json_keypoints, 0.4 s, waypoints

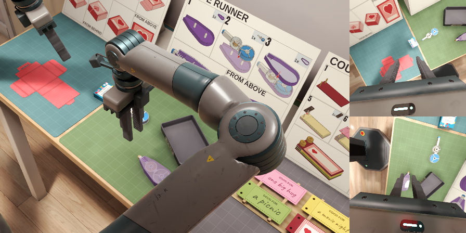R 512 -54 121, -1 0 -100, 100 -3 -1, 28. L 575 243 192, 25 -11 -96, -41 -91 0, 60. Base. Camera -16 -537 999, 54 37 -76, 58 -81 2
{"right": {"points": [512.4, -53.6, 241.3, 487.8, -53.4, 121.4, 535.5, -54.9, 121.1]}, "left": {"points": [546.0, 256.8, 307.3, 559.1, 206.7, 191.9, 591.8, 279.7, 191.7]}, "base": [0.0, 0.0, 0.000]}

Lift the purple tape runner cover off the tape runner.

{"right": {"points": [507.2, -116.7, 181.1, 467.4, -108.3, 61.0, 547.6, -124.4, 61.2]}, "left": {"points": [546.0, 255.9, 307.6, 559.1, 205.8, 192.1, 591.8, 278.8, 191.9]}, "base": [0.1, 0.0, 0.000]}
